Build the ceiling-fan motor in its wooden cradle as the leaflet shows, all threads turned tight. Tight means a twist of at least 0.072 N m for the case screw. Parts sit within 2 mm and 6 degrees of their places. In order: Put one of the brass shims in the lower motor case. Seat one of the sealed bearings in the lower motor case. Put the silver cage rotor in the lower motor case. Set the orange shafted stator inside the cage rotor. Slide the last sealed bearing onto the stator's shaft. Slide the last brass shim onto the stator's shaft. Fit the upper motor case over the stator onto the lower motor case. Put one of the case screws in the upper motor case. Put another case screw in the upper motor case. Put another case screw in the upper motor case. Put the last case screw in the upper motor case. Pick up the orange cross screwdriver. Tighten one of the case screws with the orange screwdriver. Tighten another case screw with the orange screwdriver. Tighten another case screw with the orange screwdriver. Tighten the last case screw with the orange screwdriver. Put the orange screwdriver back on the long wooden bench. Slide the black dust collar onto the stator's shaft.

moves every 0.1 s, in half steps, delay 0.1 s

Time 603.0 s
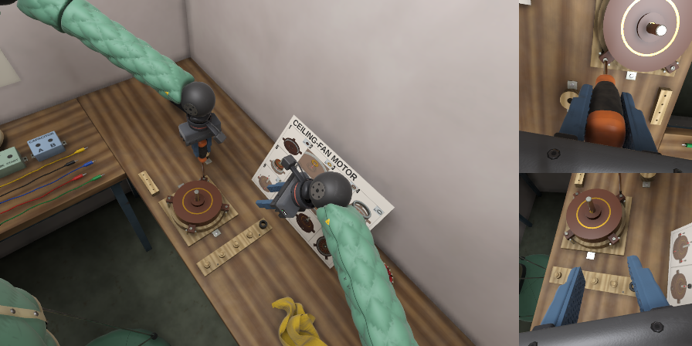C556 R520680349445575535552499585046e573645206 L473698396500600499429499429029e361594426

L500498497501394501500e504504501
L499500499500396500500
L499500499500398500500e508504500
L497500497500396500500
L500498497500430500500
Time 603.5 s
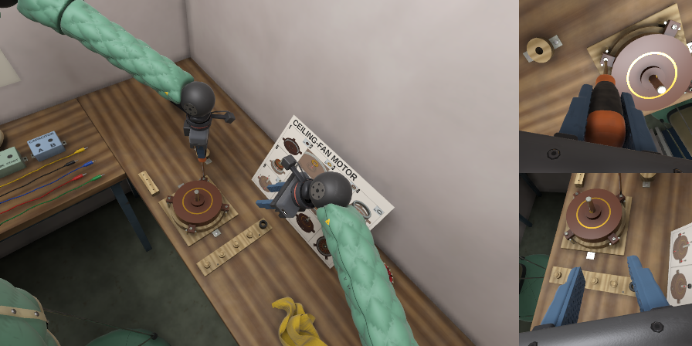C556 R520680349445575535552499585046e573645206 L473698396500600500519500402029e360596426

L500500497500472500500
hold
hold
L499510499
L497518500500506500500
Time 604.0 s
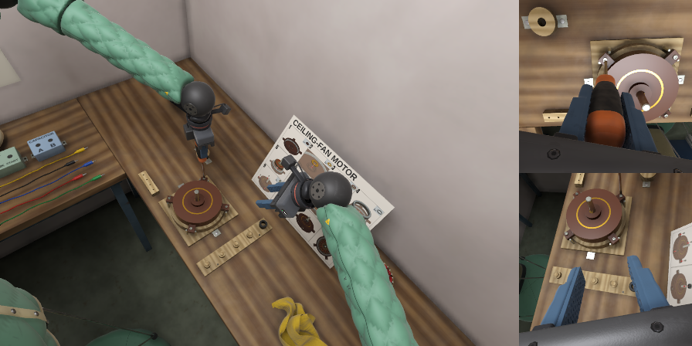C556 R520680349445575535552499585046e573645206 L473698396500600500540500409029e360596426

L497514497500544500500e510500501
L499504496500584500500e517492500
L500504497501602501500
L500504497500604500500
L499504499500606500500e511496500
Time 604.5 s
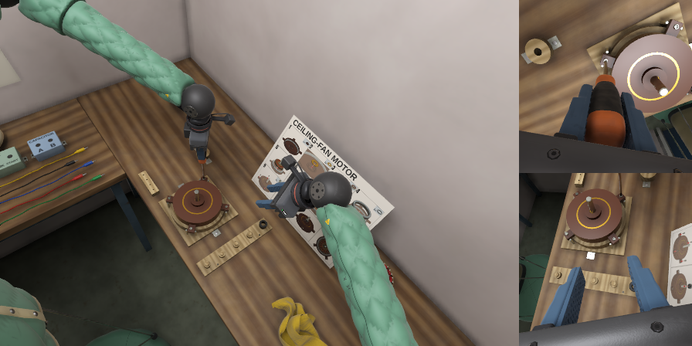C556 R520680349445575535552499585046e573645206 L473700396500600500481500402029e361596426

L497504497500606500500
L499504496500604500500
L499504496500606500500e511496500
L497504497500608500500
L497504497500598500500e508496500
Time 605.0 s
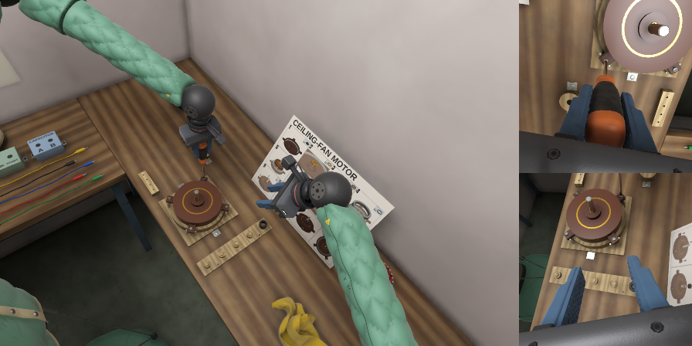C556 R520680349445575535552498585046e573645206 L473700396500600500407500464029e362594426

L497504497500560500500
L497504497500524500500
hold
hold
L499488499500490500500
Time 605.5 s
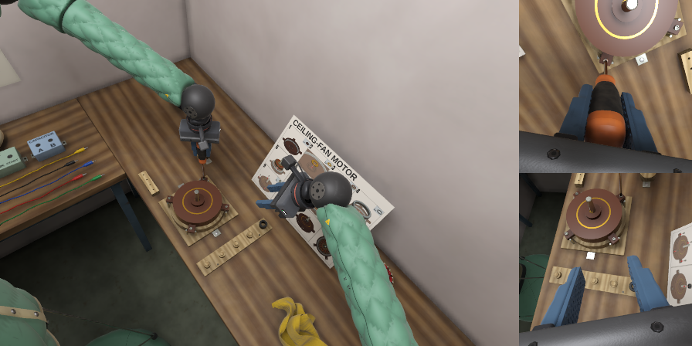C556 R520680349445575535552498585046e573645206 L473700396500600500400500499029e362594426

L499470496500478500500
L499448490500474500500
L497436480500470500500e494474497
L494442460501448501500e506474497
L494454441501422501500e513482499
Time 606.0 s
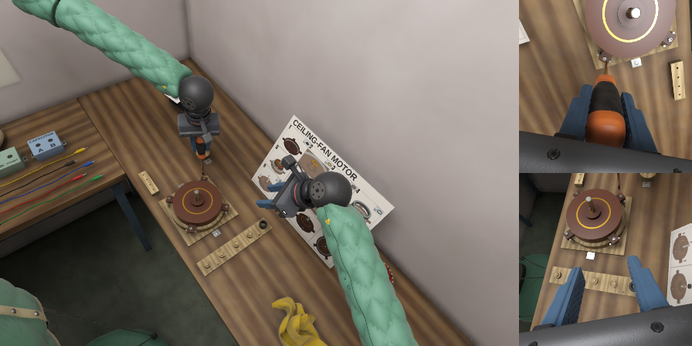C556 R520679349445575535552498585046e573645206 L473689393500600500403500475029e359589425

L494464432500410500500e518488499
L496466431500406500500e516488501
L494474432500406500500e523490500
L493488434500410500500e528494500
L493494434500410500500e530496501
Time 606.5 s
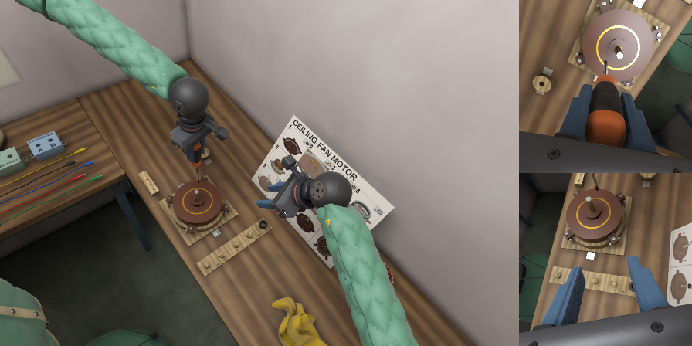C556 R520680349445575535552499585046e573645206 L471680376500600500454500411029e363586425

L494504435500410500500e535500501
L493514434500408500500e537506503
L493520434500410500500e544512502
L494524435500412500500e545514503
L493532436499416499500e548518500
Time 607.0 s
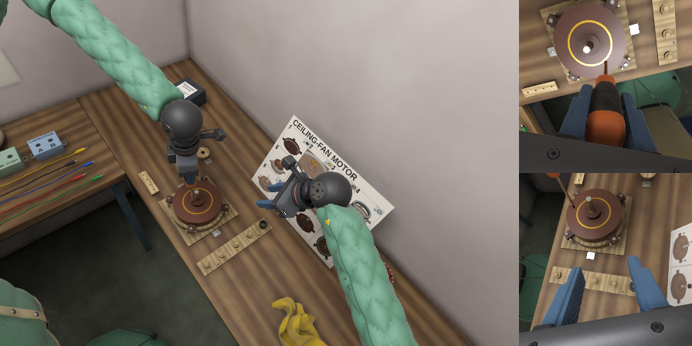C556 R520680349445575535552498585046e573645206 L470683359500600500536500407029e373587426

L494544446500428500500
L494552460500444500500
L497554480500470500500
L497544492
L499522496
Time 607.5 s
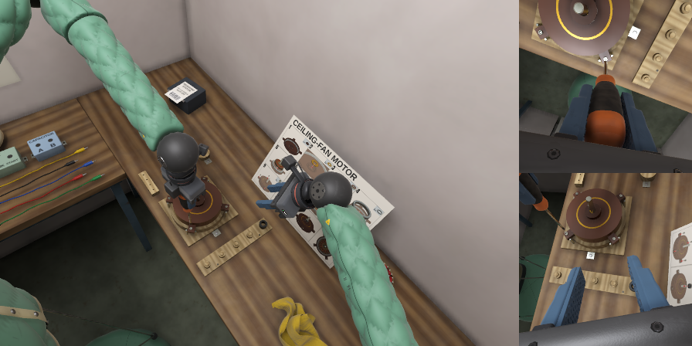C556 R520680349445575535552499585046e573645206 L469696348500600500576500435029e382595426

hold
hold
L497502497
L496506499
L497512497
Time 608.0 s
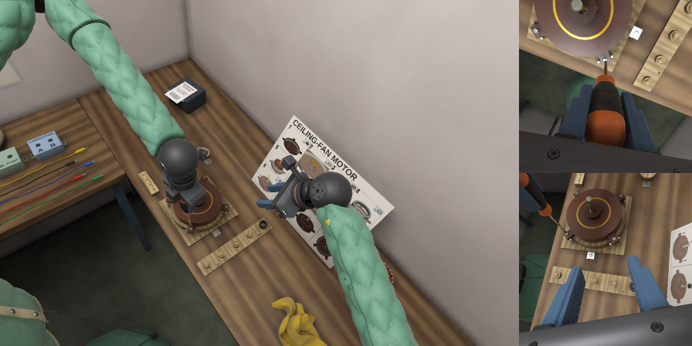C556 R520680349445575535552498585046e573645206 L468698348500600500576500435029e382596426

L497514497500506500500e510502499
L500510497500546500500e513492499
L500506497500590500500e513486499
L500506497500608500500e513484499
L499506499499612499500e511480497
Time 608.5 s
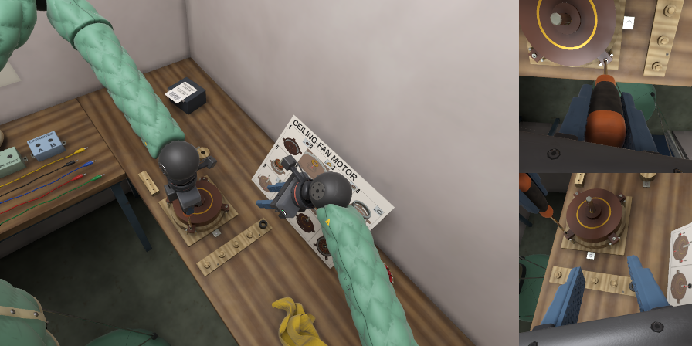C556 R520680349445575535552498585046e573645206 L469699348499600500530500405029e384593425

L499506499499612499500
L500506497501612499500e517478497
L499506496501616499500
L500506497500614500500e520478494
L499504499500612500500e516476496
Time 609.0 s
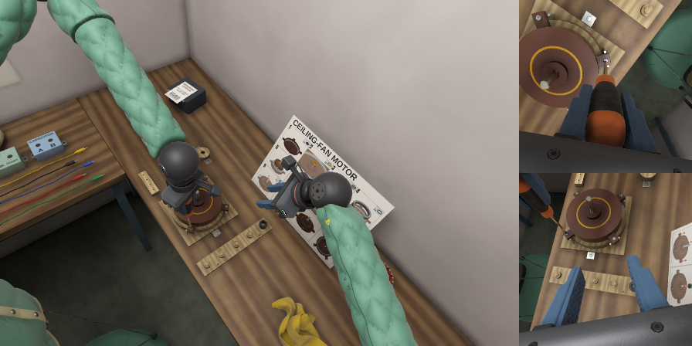C556 R520680349445575535552499585046e573645206 L469699348499600500432499427029e388587424

L497504497500612497500e514476494
L497504497500612497500
L499504496500614500500e521478493
L500504497500614500500
L497504497500614500500e518476493
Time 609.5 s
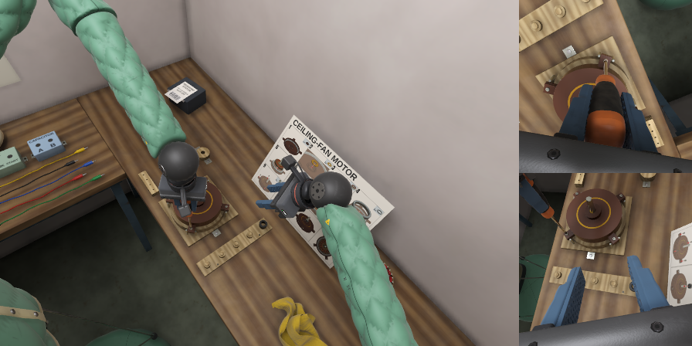C556 R520680349445575535552498585046e573645206 L469699347499600500403499523029e392580423

L497504497500614497500e517474492
L497504497499612499500
L499504499500612500500e516478493
L499504499500614500500e521474490
L499504499499614499500
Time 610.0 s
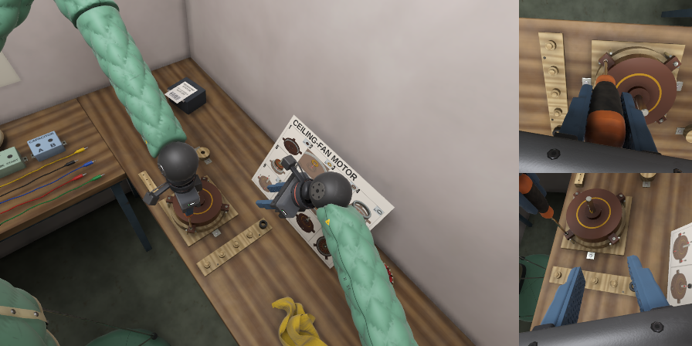C556 R520680349445575535552499585046e573645206 L468699347499600500471500596029e396573420

L499502499499604499500
L497494497500550497500e486514506
L499486496501488499500e463554520
L499488499499448499500e456564521
L497496500499426499500e475544511
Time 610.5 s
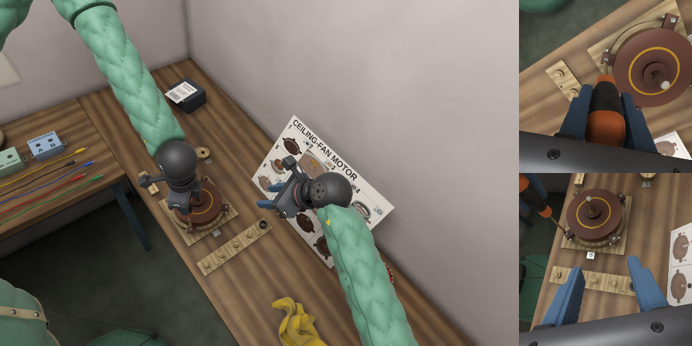C556 R520679349445575535552498585046e573645206 L468697347500600500497500600029e390579423

L500500497500414500500
L501500496500404500500
L500500497500394500500e493524504
L500500500500390500500
L501500499500394500500e497518503
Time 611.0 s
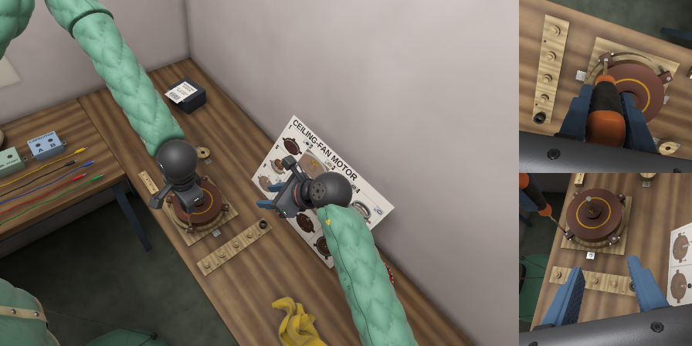C556 R520680349445575535552498585046e573645206 L468697348500600500419500558029e387586424

L500502497500390500500
L500500497500392500500e494522503
L499500499500390500500
L500500500501390499500e490524504
L499502499501390499500e494520503
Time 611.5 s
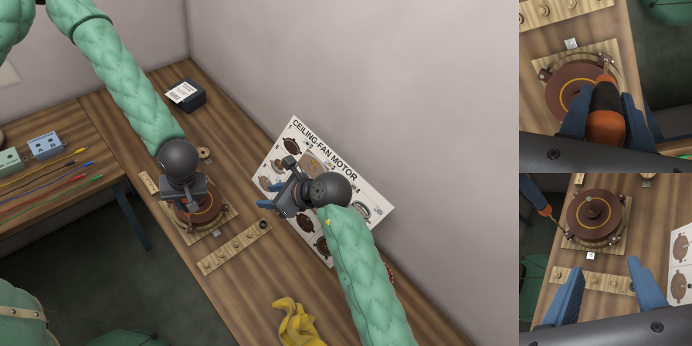C556 R520680349445575535552498585046e573645206 L469697348500600500408500460029e384592425

L499500499500392500500
L500500500500394500500e492522503
L500500500500392500500e492520503
L499500499500392500500
L499500499500390500500e492520503
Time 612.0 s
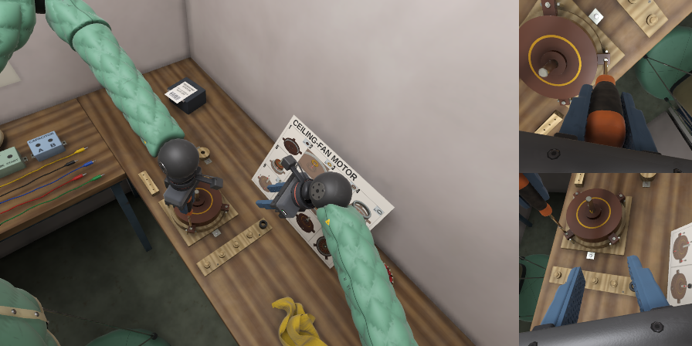C556 R520680349445575535552498585046e573645206 L469697348500600500497499400029e381598426

L496502499500392500500
L499500499501392499500e497516500
L497500497500390500500
L499498499500392500500e493518501
L496500499500392500500
